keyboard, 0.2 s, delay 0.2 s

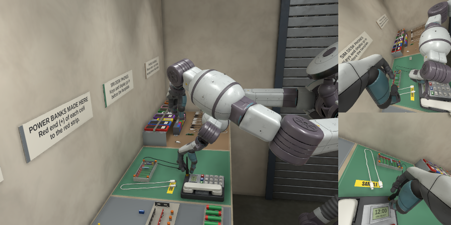R 65 705 1219, 1 100 1, -75 0 66, 23, tips 21 36 153, 34 79 155, 9 80 155. L 21 390 1101, 0 100 0, 31 0 -95, 10, tips 24 -37 133, 26 -80 136, 9 -55 93. Base. Camera 773, -1 31 95, 100 4 0

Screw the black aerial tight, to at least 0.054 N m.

R> r30 z4
